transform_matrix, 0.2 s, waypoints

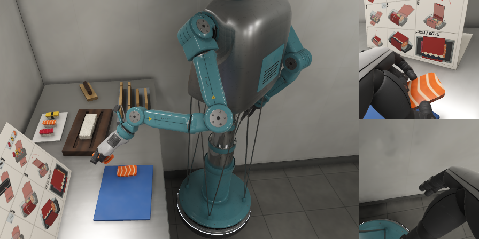R 11 -247 731, 29 42 -86, 17 -91 -38, 96, tips 15 -12 123, 21 106 124, 4 106 125. L 157 612 982, 44 8 -89, 15 -99 -1, 26, tips 16 -19 106, 16 -76 107, 6 -45 65. Base. Camera -550 1013 1794, 49 -59 -64, -76 -65 1
right matrix: 0.941 0.168 0.294 0.011 0.031 -0.908 0.418 -0.247 0.337 -0.385 -0.859 0.731; gripper: 0.096; thumb: 0.015 -0.012 0.123; index: 0.021 0.106 0.124; middle: 0.004 0.106 0.125
left matrix: 0.883 0.153 0.444 0.157 0.133 -0.988 0.076 0.612 0.451 -0.008 -0.893 0.982; gripper: 0.026; thumb: 0.016 -0.019 0.106; index: 0.016 -0.076 0.107; middle: 0.006 -0.045 0.065
base: 0.000 0.000 0.000

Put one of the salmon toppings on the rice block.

right matrix: 0.941 0.168 0.294 0.011 0.031 -0.908 0.418 -0.247 0.337 -0.384 -0.860 0.731
left matrix: 0.887 -0.090 0.452 0.217 -0.081 -0.996 -0.041 0.579 0.454 0.000 -0.891 0.983; gripper: 0.011; thumb: 0.017 -0.021 0.106; index: 0.016 -0.073 0.107; middle: 0.006 -0.045 0.064
